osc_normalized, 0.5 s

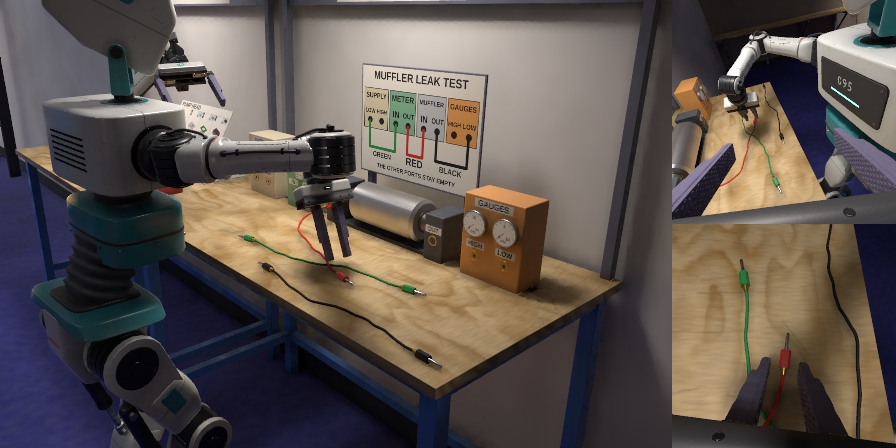R 365 -371 57, -10 -44 -89, -97 23 0, 36. L 332 129 352, -24 -86 -45, -96 28 -3, 128. Base. Camera -543 -1283 585, 66 67 -33, 71 -70 0

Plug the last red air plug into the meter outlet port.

[-0.024, -0.081, -0.235, -0.001, 0.000, 0.011, 0.54, 0.000, 0.000, 0.000, 0.000, 0.000, 0.000, -1.00, 0.000, 0.000, 0.000]
